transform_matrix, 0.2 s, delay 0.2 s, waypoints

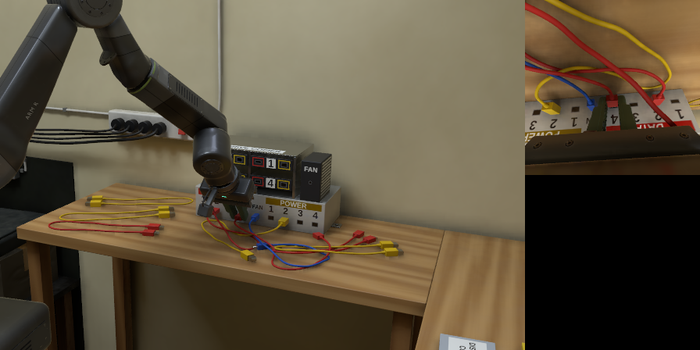R 558 -375 34, 63 -10 -77, 16 99 0, 16. Camera -706 -683 494, 94 19 -27, 20 -98 2
matrix: -0.761 0.162 0.629 0.558 0.126 0.987 -0.102 -0.375 -0.637 0.001 -0.771 0.034; gripper: 0.016

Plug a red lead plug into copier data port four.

matrix: -0.761 0.154 0.631 0.568 0.119 0.988 -0.098 -0.377 -0.638 0.001 -0.770 0.034; gripper: 0.000
